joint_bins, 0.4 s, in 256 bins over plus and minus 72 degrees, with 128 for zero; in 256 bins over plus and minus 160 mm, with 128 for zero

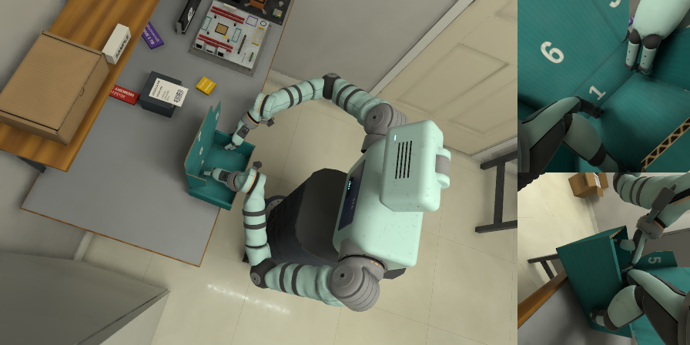R joints 35 47 -33 111 78 -62 -33, 498 -131 850, 51 3 -86, 4 100 6, 16, tips 13 25 103, 19 55 105, 3 54 104. L joints 41 13 -42 106 40 -112 91, 479 3 833, 3 -7 -100, -100 4 -4, 81, tips 12 11 102, 18 -89 104, 3 -90 105. Torso joints 227. Base. Camera 451 331 1961, -8 -33 -94, -94 -29 19

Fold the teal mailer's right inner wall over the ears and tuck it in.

129 127 127 128 127 127 130 88 128 123 128 129 132 128 128 133 128 128 128 128 128 128 128 128 229 128 128 128 128 128 128 128 129 129 128 128 128 128
